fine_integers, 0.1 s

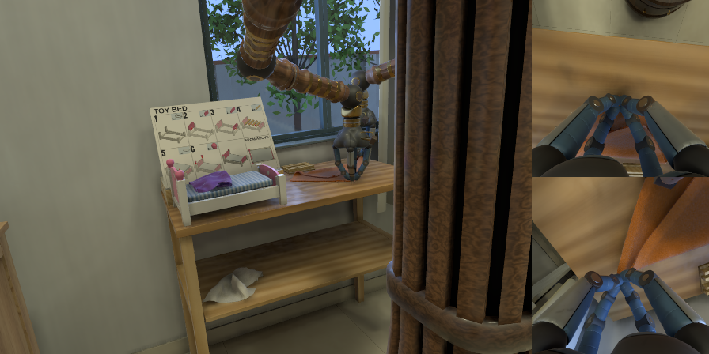R 769 -371 824, 0 0 -100, 95 32 0, 0, tips 0 -6 176, 12 -1 180, -1 12 178, -12 1 178. L 620 -225 781, 0 0 -100, -76 65 0, 3, tips 0 9 180, 10 -2 180, 1 -14 178, -12 0 179. Base. Camera -446 514 1144, 90 -34 -26, -37 -92 -8
76940,-37120,82436,-18335,-25478,-3,0,0,-556,17595,1231,-107,17978,-109,1171,17799,-1178,100,17760,62043,-22493,78096,-13066,28530,19,274,0,852,17974,967,-200,18016,108,-1382,17812,-1201,5,17917,0,0,0

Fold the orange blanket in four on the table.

76957,-37125,82417,-18334,-25476,-2,0,0,933,16587,-1872,-4,15826,-47,-1513,15956,1474,12,15917,62023,-22517,77808,-13074,28547,19,0,0,-88,17459,-387,-46,17179,-15,-405,17271,-2,25,17288,3,-1,-2
